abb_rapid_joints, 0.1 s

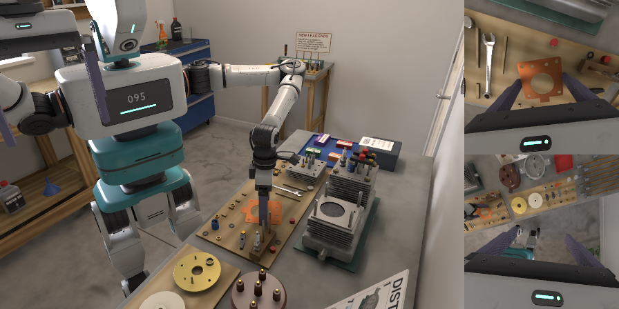R joints 151 28 -121 75 -41 107 -140, 420 -200 461, 0 0 -100, 0 -100 0, 128. L joints 92 60 -110 120 -99 73 -72, 377 262 22, 0 0 -100, 74 -67 0, 110. Torso joints 388. Base. Camera 953 -205 652, -73 46 -50, 55 83 -5
T_ROB_R: MoveAbsJ [151.4,27.7,-121.4,74.9,-40.6,107.2,-140.3], vmax, fine, tool0;
T_ROB_R: g_MoveTo 128.0;
T_ROB_L: MoveAbsJ [91.5,60.4,-110.3,119.6,-98.9,73.4,-71.8], vmax, fine, tool0;
T_ROB_L: g_MoveTo 109.6;
Set_torso [387.8];
Set_base [0.0,0.0,0.0];

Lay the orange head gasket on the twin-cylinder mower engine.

T_ROB_R: MoveAbsJ [151.5,27.7,-121.4,74.9,-40.5,107.3,-140.3], vmax, fine, tool0;
T_ROB_L: MoveAbsJ [96.3,61.1,-110.0,120.7,-94.8,76.1,-74.2], vmax, fine, tool0;
T_ROB_L: g_MoveTo 107.6;
